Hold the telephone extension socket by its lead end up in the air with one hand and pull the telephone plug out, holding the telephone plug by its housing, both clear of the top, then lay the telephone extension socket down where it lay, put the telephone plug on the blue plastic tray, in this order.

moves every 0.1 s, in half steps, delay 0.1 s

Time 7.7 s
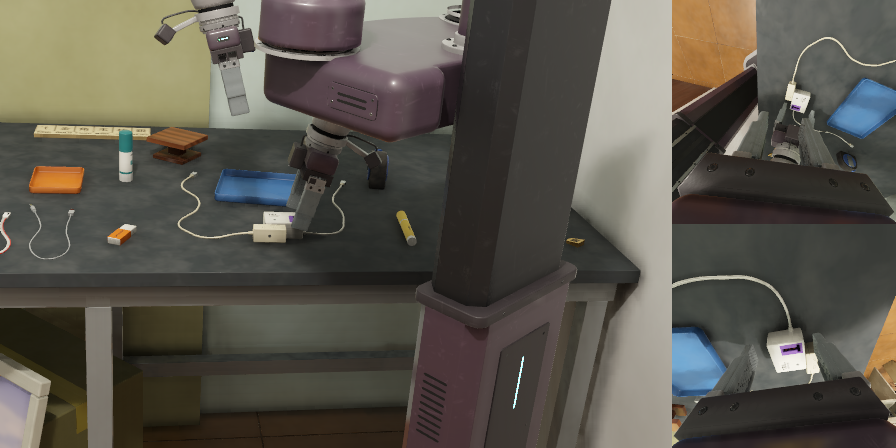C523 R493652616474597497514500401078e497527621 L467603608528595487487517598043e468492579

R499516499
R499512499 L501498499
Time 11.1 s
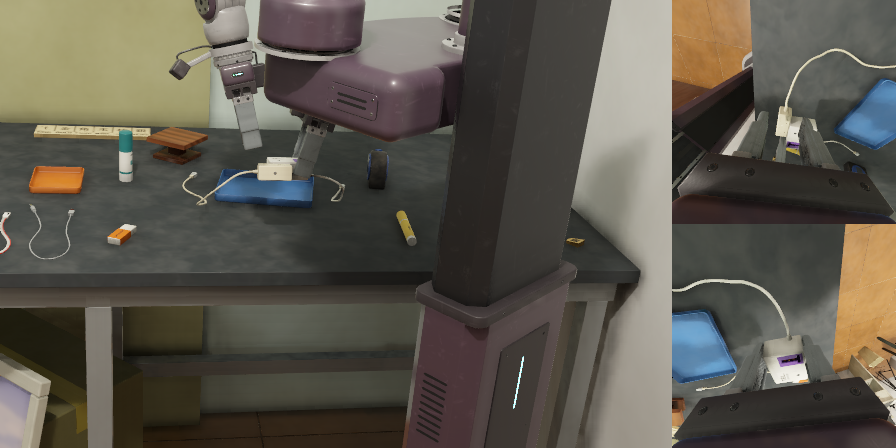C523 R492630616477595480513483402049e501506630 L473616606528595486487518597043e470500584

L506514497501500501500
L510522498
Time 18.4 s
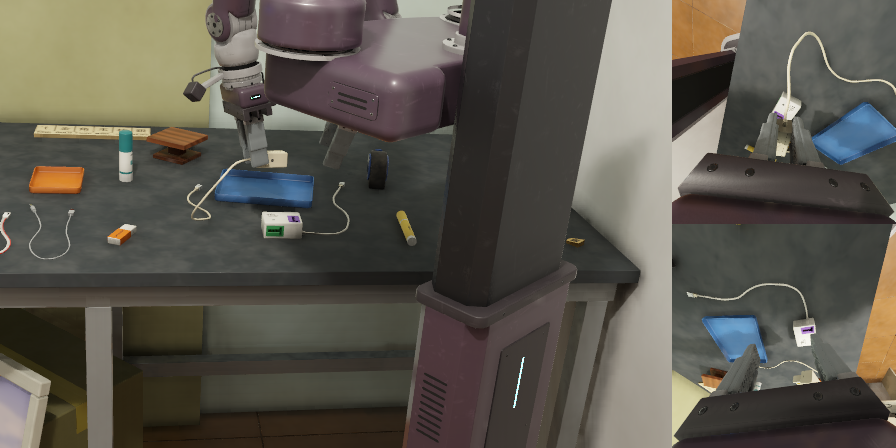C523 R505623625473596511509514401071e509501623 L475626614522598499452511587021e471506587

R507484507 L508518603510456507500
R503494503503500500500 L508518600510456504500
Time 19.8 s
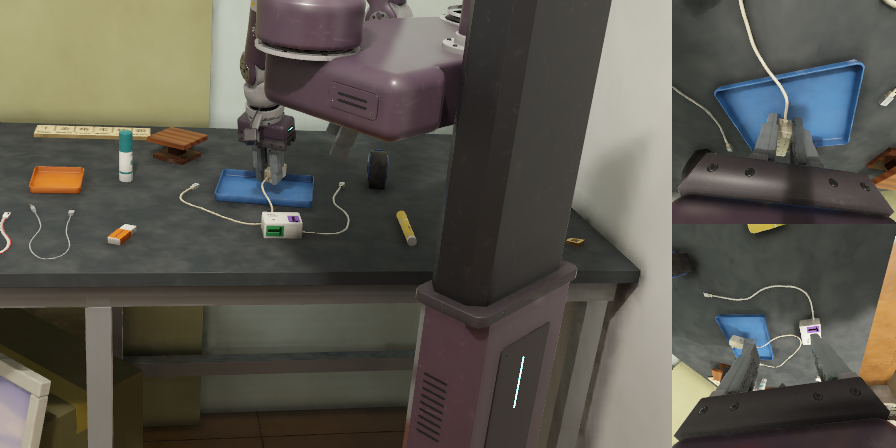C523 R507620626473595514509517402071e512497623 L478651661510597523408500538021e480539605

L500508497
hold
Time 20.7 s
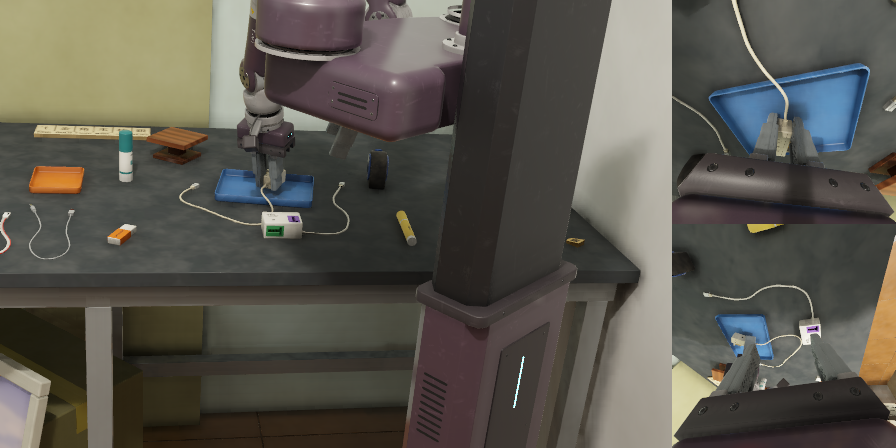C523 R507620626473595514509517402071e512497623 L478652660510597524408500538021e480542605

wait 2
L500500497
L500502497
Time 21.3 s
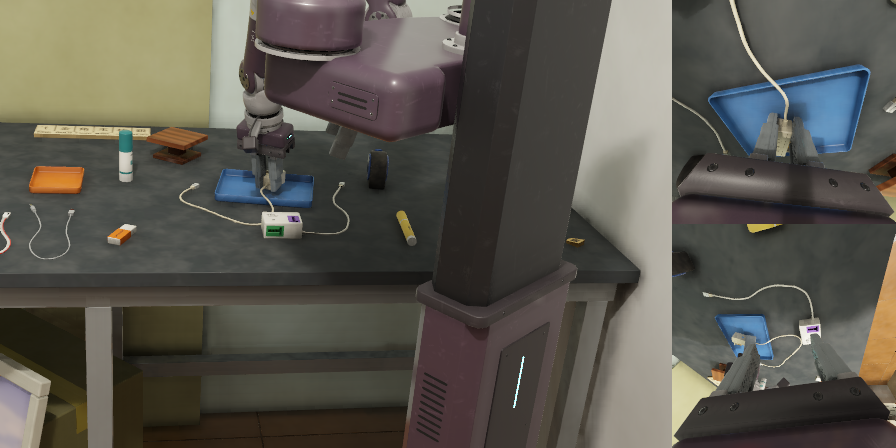C523 R507620626473595514509517402071e512497623 L478653660510597524408500538021e480542605

L500504500
L500504500
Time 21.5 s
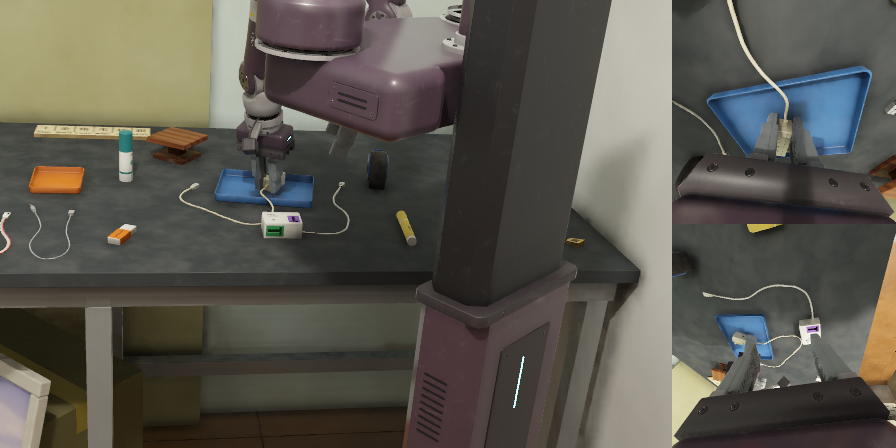C523 R507620626473595514509517402071e512497623 L478654660510597524408500538021e480543605

L501506499
L500506497
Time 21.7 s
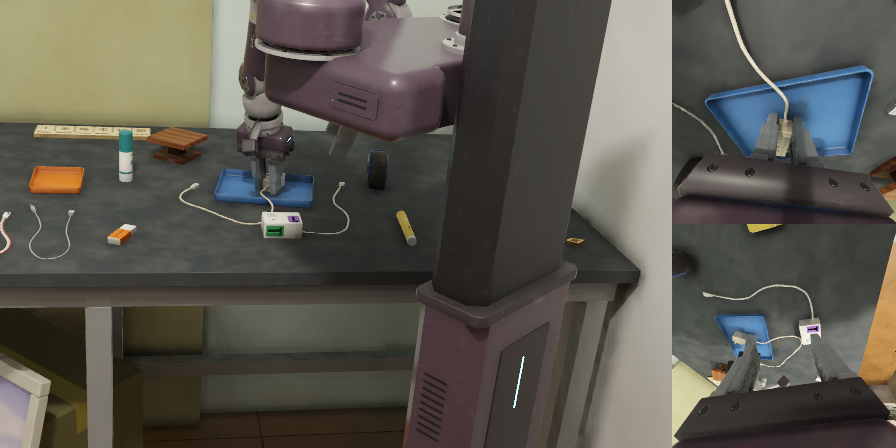C523 R507620626473595514509517402071e512497623 L478654660510597523408500538021e480544605

L500498497
hold
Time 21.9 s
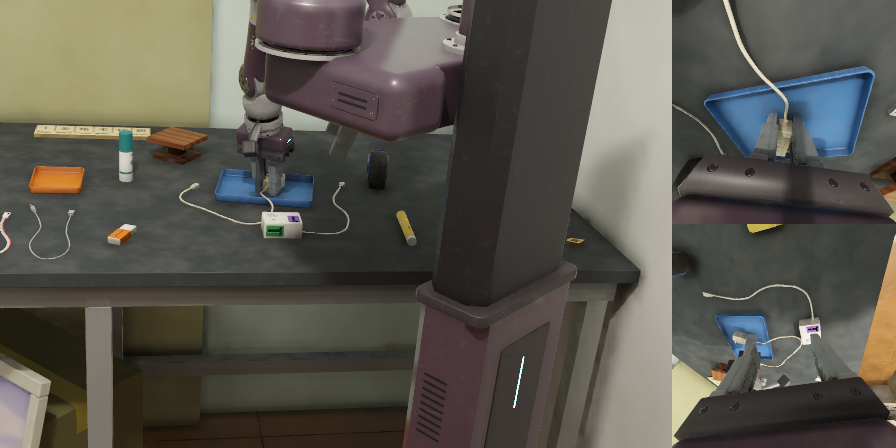C523 R507620626473595514509517402071e512497623 L478655660510597524408500538021e480544605

hold
hold
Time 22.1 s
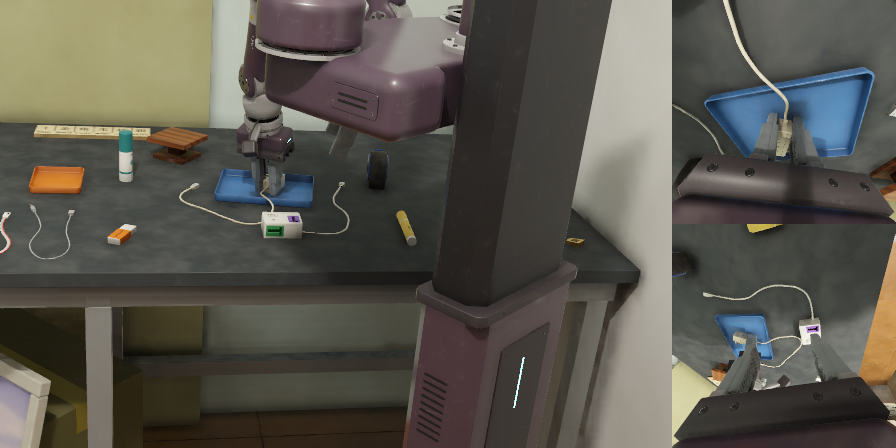C523 R507620626473595514509517402071e512497623 L478655660510597524408500538021e479544605

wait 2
L501498499500500500523
hold
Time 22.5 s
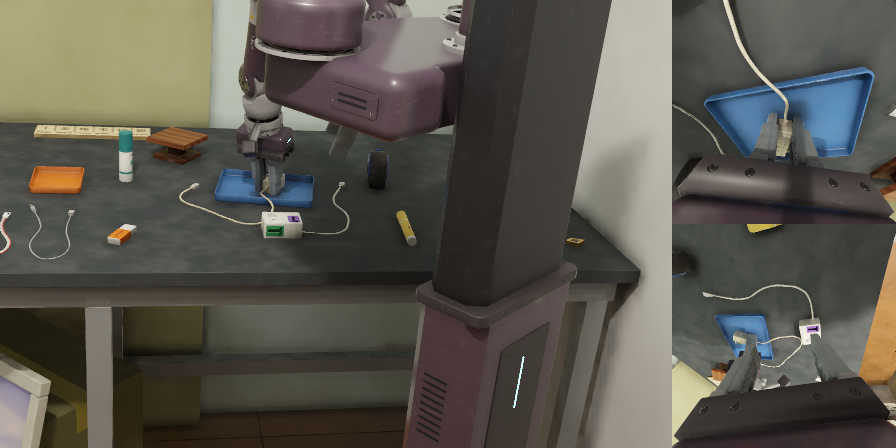C523 R507620626473595514509517402071e512497623 L478655660510597524408500538021e480544605

hold
L500496497
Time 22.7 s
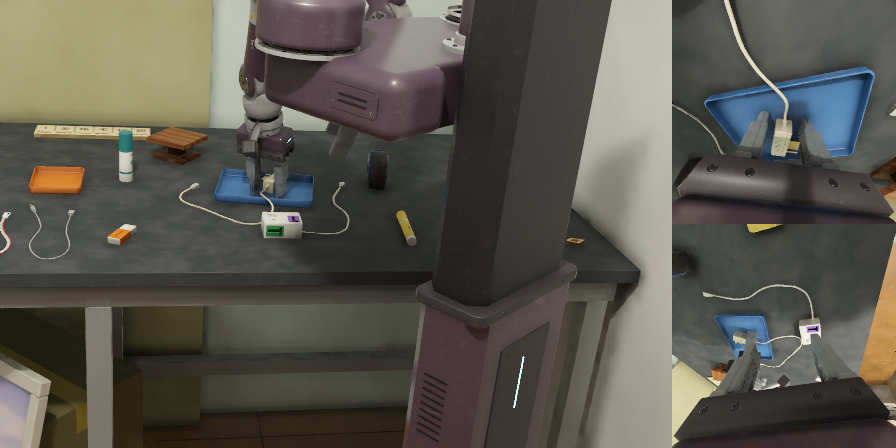C523 R507620626473595514509517402071e512497623 L478655660510597523408500538044e480544605

L500492497
L498486496
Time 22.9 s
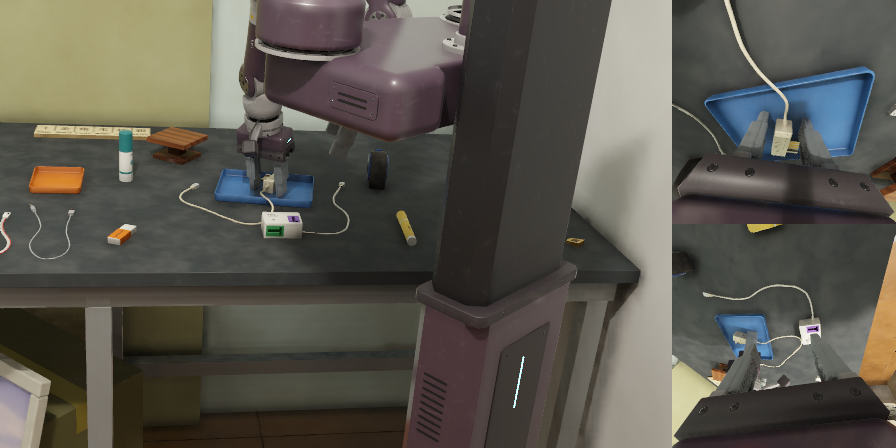C523 R507620626473595514509517402071e512497623 L478655660510597523408500538044e480544605

L498480493500498500526
L498472490
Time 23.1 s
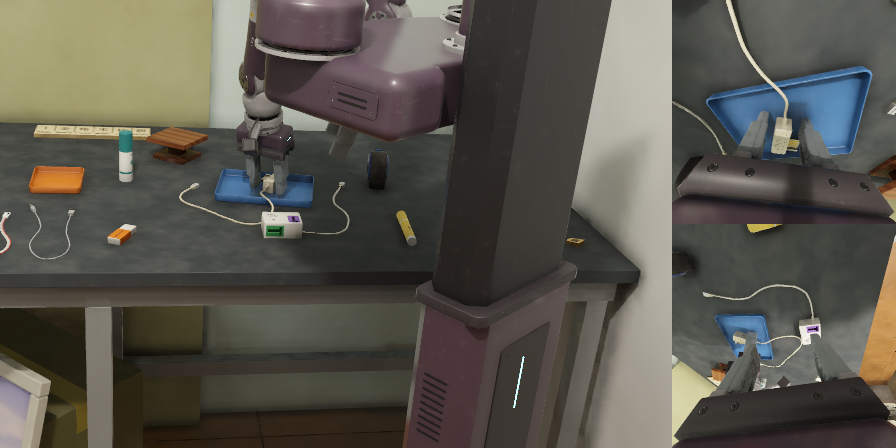C523 R507620626473595514509517402071e512497623 L478653660510597524408500538044e479542605

L497464489500500500500
L495450487
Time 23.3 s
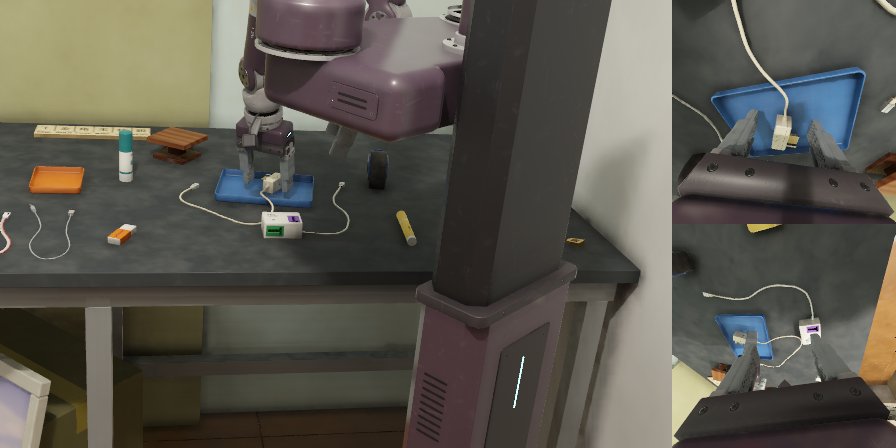C523 R507620626473595514509517402071e512497623 L478651659509597524407500538070e479539605

L497436486
L497422486
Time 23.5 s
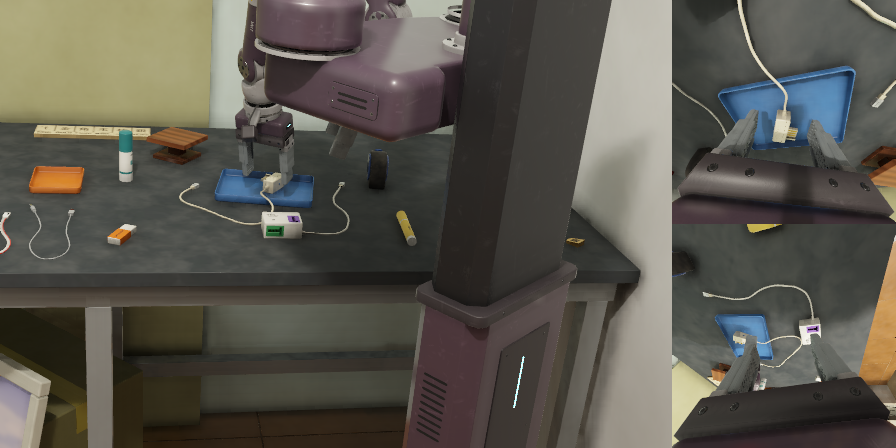C523 R507620626473595514509517402071e512497623 L477646658509597524407500538070e479534604

L495414485
L495414487
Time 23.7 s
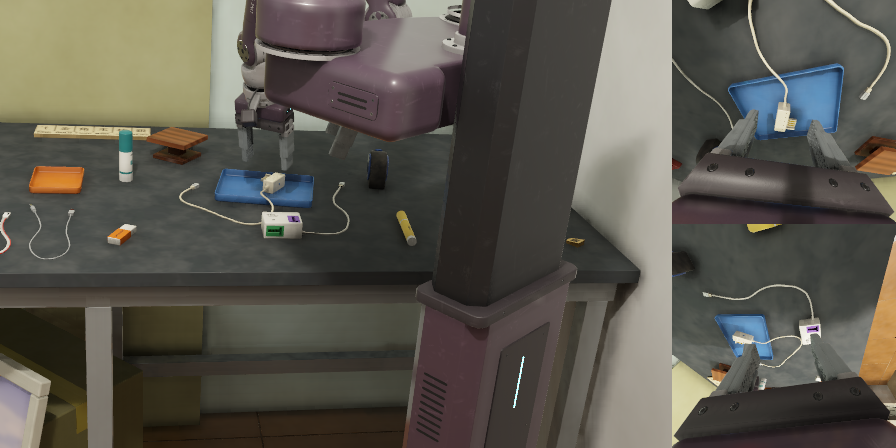C523 R507620626473595514509517402071e512497623 L477638657509597524407499538070e479526603

L497420489
L497436489
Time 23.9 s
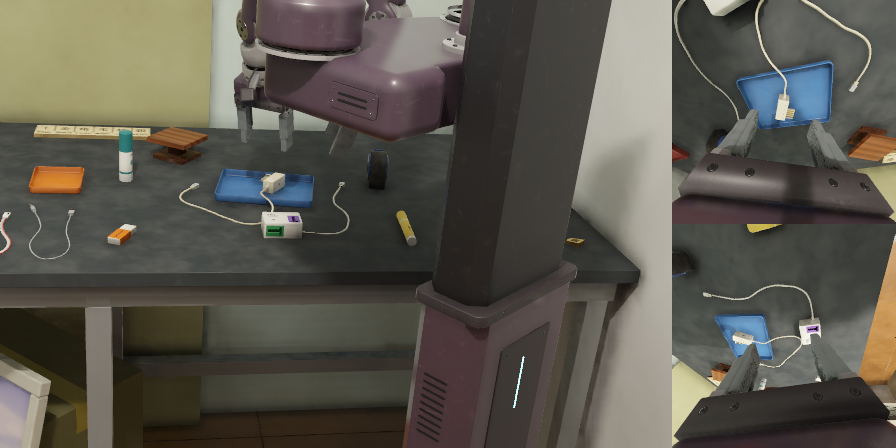C523 R507620626473595514509517402071e512497623 L476628656509597524407499538070e479517601

L498454490
L500474494
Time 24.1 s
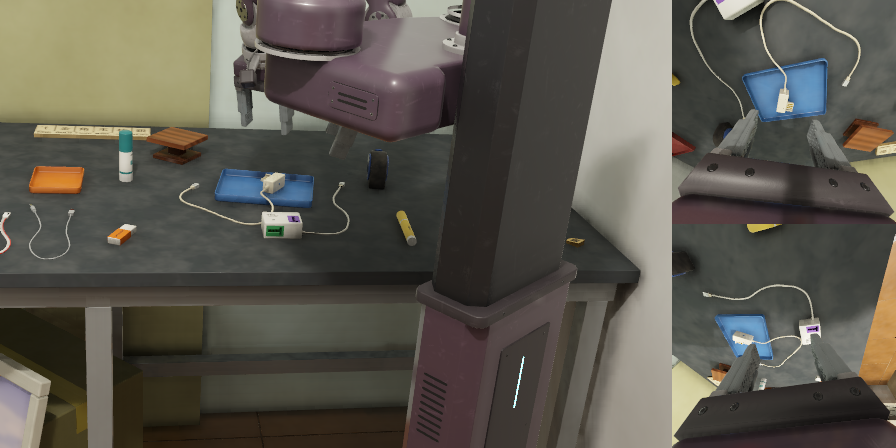C523 R507620626473595514509517402071e512497623 L476621655509597524407499538070e479511599

hold
hold
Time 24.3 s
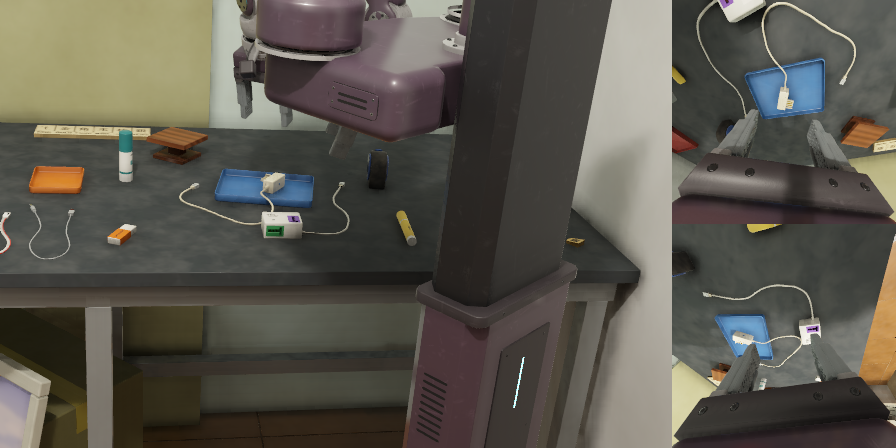C523 R507620626473595514509517402071e512497623 L476618654509597524407500538070e479508598

hold
hold
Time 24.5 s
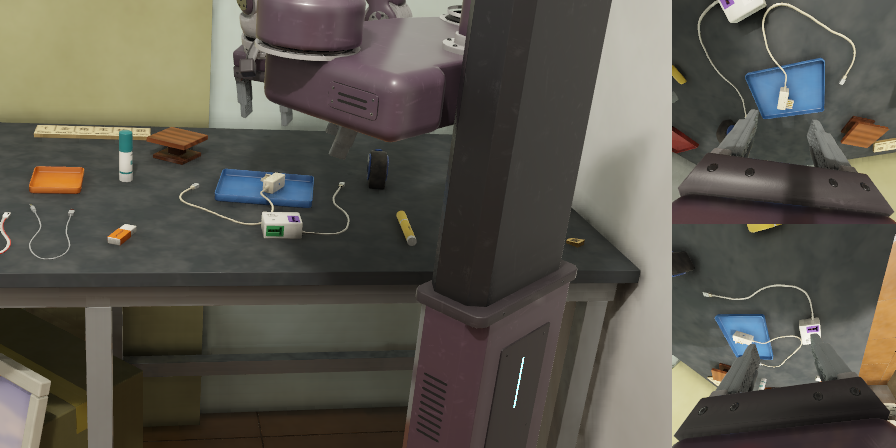C523 R507620626473595514509517402071e512497623 L476618654510597524407500538070e479508599

hold
hold
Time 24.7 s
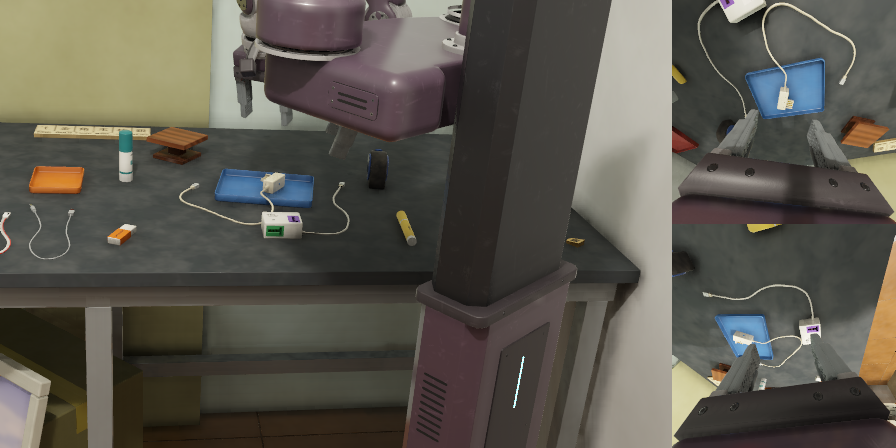C523 R507620626473595514509517402071e512497623 L476618654510597524407500538070e479508599

hold
hold
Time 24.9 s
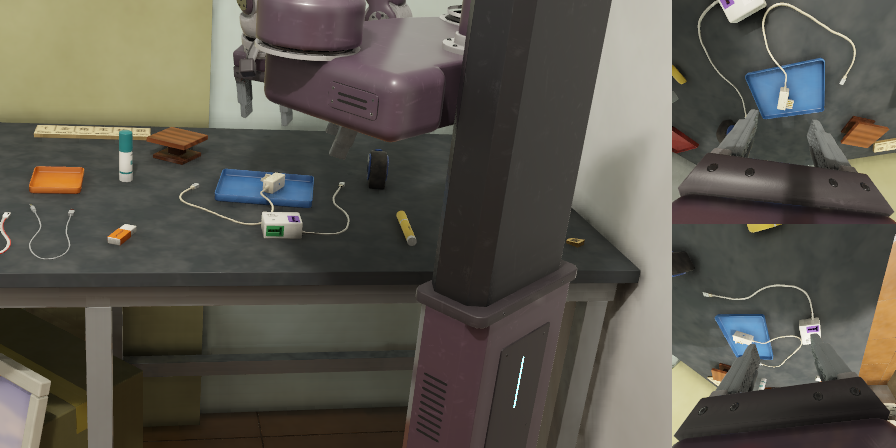C523 R507620626473595514509517402071e512497623 L476618654510597524407500538070e479508599

hold
hold
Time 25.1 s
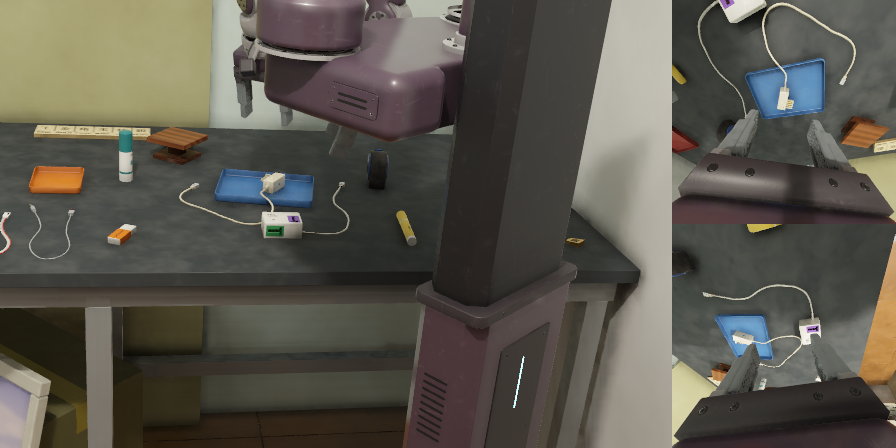C523 R507620626473595514509517402071e512497623 L476618654510597524407500538070e479508599

done
